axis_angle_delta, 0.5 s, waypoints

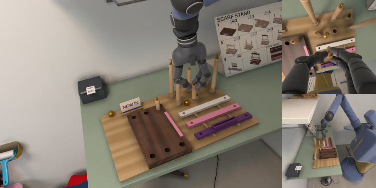R 645 -43 165, 6 -16 -99, -10 -98 15, 4, tips 0 -14 176, 15 11 177, -15 14 178. Base. Camera 90 203 607, 78 -7 -62, -19 -97 -12

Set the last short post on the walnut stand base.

position: -12.3 7.6 -2.8; rotation: 0.84 0.05 -0.54 7.4; gripper: 0.0; thumb: 0.0 0.7 -0.3; index: 0.0 -0.2 0.0; middle: 0.0 -0.7 -0.2
base: 0.0 0.0 0.0
